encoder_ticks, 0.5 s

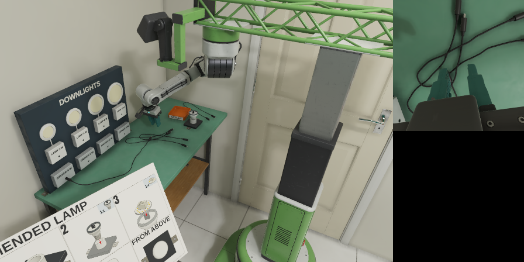R joints 56 70 -120 117 54 -91 158, 739 -64 116, -2 -28 -96, -100 -6 3, 28. Torso joints 592. Base. Camera -165 960 961, 44 -71 -55, -84 -54 2
2685,2850,686,3384,2657,1016,3846,28,592,0,0,2048

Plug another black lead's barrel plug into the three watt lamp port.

2791,2768,687,3273,2577,991,3852,28,592,0,0,2048
